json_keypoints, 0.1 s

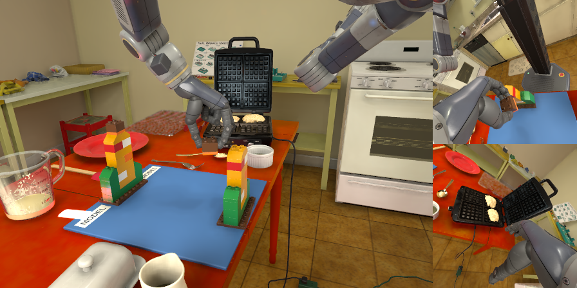R 398 -502 239, 0 0 -100, 100 -1 0, 96, tips 15 -12 123, 21 106 124, 4 106 125, -13 107 122, -28 104 102. L 380 126 193, 1 0 -100, 69 73 1, 25, tips 14 -25 124, 25 -65 125, 7 -66 125, -10 -43 56, -22 -42 51. Base. Camera -2 584 414, 58 -73 -35, -79 -62 -2
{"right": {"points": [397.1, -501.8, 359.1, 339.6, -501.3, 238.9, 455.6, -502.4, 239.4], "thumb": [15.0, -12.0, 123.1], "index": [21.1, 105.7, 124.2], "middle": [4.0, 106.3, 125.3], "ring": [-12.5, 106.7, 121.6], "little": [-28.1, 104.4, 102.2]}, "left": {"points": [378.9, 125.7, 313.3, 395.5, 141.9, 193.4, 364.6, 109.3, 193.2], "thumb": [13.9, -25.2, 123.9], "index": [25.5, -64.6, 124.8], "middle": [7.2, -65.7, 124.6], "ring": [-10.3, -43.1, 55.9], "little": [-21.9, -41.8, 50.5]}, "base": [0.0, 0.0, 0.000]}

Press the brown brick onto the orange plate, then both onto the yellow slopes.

{"right": {"points": [397.2, -502.0, 358.9, 339.7, -501.4, 238.6, 455.7, -502.5, 239.1], "thumb": [14.9, -12.0, 123.1]}, "left": {"points": [359.6, 92.6, 329.8, 372.7, 100.5, 209.9, 347.6, 84.4, 209.8], "thumb": [20.6, -68.3, 103.9], "index": [21.2, -44.1, 117.0], "middle": [5.5, -44.7, 115.1], "ring": [-10.6, -42.6, 55.5], "little": [-21.5, -41.8, 50.5]}}
